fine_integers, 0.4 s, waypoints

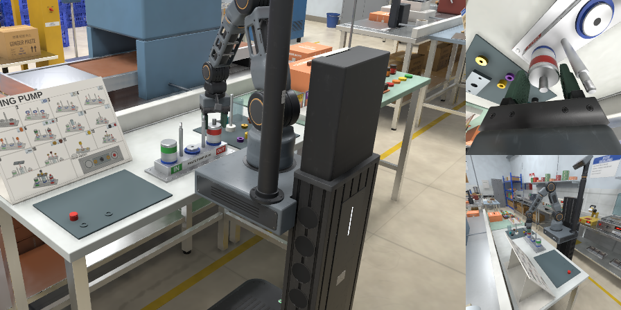R 377 -94 108, 1 0 -100, 50 87 0, 55. Base. Camera -704 1056 730, 59 -69 -43, -75 -66 4
37690,-9385,10767,8115,30266,-8,5499,0,0,0

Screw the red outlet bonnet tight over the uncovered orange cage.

37711,-9367,10770,8115,30266,-8,3999,0,0,-3
